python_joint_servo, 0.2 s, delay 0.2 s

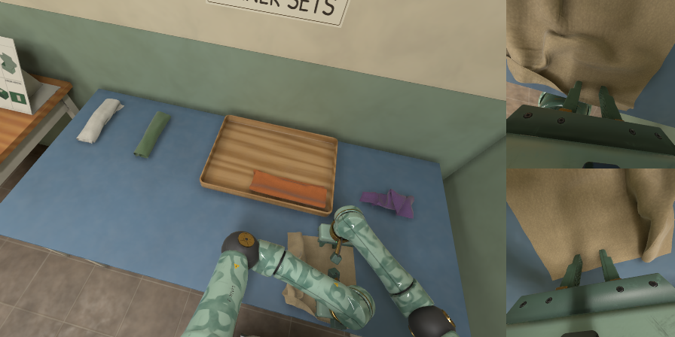R joints 57 5 -54 74 85 -127 -91, 517 -36 13, -1 -1 -100, -10 99 -1, 33. L joints 75 4 -100 106 96 -103 144, 313 -50 13, 0 0 -100, 11 -99 0, 33. Torso joints 289. Base. Camera 211 201 874, 53 8 -85, 23 -97 5
right.servo_j([0.993, 0.082, -0.948, 1.296, 1.481, -2.210, -1.581])
right.gripper.move(0.033)
left.servo_j([1.316, 0.068, -1.752, 1.846, 1.672, -1.802, 2.505])
left.gripper.move(0.033)
torso.move(0.289)
base.move(0.000, 0.000, 0.000)

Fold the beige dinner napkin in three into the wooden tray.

right.servo_j([0.988, 0.085, -0.947, 1.297, 1.471, -2.198, -1.592])
right.gripper.move(0.026)
left.servo_j([1.313, 0.068, -1.754, 1.844, 1.666, -1.799, 2.511])
left.gripper.move(0.027)
